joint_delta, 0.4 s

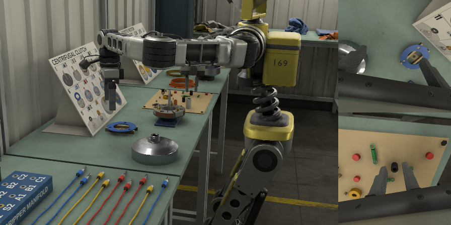R joints 63 87 -80 118 -100 75 -78, 330 -387 29, 0 0 -100, -94 -35 0, 31. L joints 96 53 -95 97 -86 89 -106, 467 261 136, 0 0 -100, 50 -86 0, 110. Torso joints 430. Base. Camera -89 1574 560, 25 -92 -31, -96 -27 3

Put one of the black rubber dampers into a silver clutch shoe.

R500500500500500500500469 B500500500
